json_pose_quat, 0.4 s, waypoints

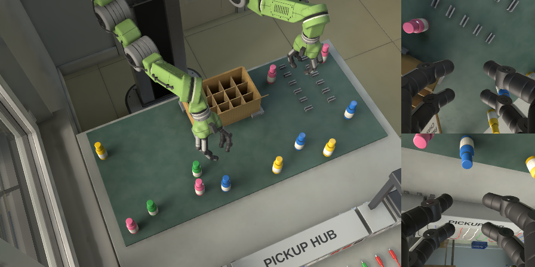R 716 -27 259, 48 13 -87, -26 97 0, 31, tips 19 -23 146, 18 23 147, -18 23 146, -18 -24 147. L 534 386 269, 0 0 -100, 86 51 0, 30, tips 18 23 146, 18 -23 146, -18 -23 147, -18 22 147. Base. Camera 1333 -285 1647, -45 15 -88, 39 92 -4
{"right": {"position": [0.716, -0.027, 0.259], "rotation": [0.255, -0.126, 0.958, 0.033], "gripper": 0.031, "thumb": [0.019, -0.023, 0.146], "index": [0.018, 0.023, 0.147], "middle": [-0.018, 0.023, 0.146], "ring": [-0.018, -0.024, 0.147]}, "left": {"position": [0.534, 0.386, 0.269], "rotation": [0.000, -0.494, -0.870, 0.003], "gripper": 0.030, "thumb": [0.018, 0.023, 0.146], "index": [0.018, -0.023, 0.146], "middle": [-0.018, -0.023, 0.147], "ring": [-0.018, 0.022, 0.147]}, "base": [0.000, 0.000, 0.000]}

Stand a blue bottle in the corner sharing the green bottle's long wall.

{"right": {"position": [0.716, -0.027, 0.241], "index": [0.018, 0.023, 0.146], "ring": [-0.018, -0.024, 0.146]}, "left": {"position": [0.534, 0.386, 0.249], "index": [0.018, -0.022, 0.146]}}
